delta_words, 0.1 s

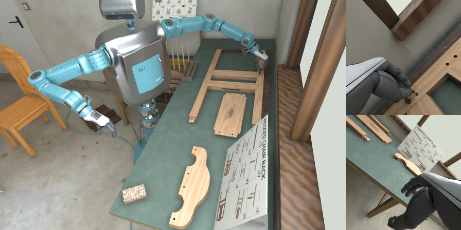R -419 729 759, 0 100 0, 92 0 -40, 64, tips 15 7 124, 21 86 125, 5 86 125. L 497 809 1331, 0 100 0, -92 0 40, 3, tips 15 -38 124, 23 -55 126, 6 -58 125. Base. Camera 896, -8 65 75, 99 13 0

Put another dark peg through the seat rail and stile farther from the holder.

R right 0 open 1t499500500i500500500m500501500 L left 1 down 1 away 1 tipaway 0 close 3t501486495i499507498m500507497 B500500500
